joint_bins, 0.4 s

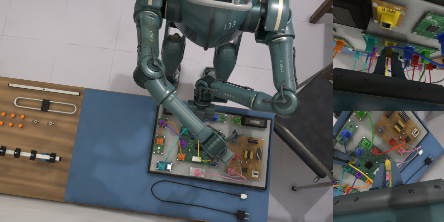R joints 109 -6 -112 53 -50 72 87, 532 106 202, -2 27 -96, 59 78 21, 13. L joints 91 14 -117 120 34 -85 119, 437 16 61, 72 -1 -70, 2 100 0, 13. Torso joints 316. Base. Camera 666 -87 1420, -21 -2 -98, -14 99 1

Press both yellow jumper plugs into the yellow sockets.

128 128 128 127 128 128 128 0 127 126 123 126 125 130 132 0 128 128 128 128
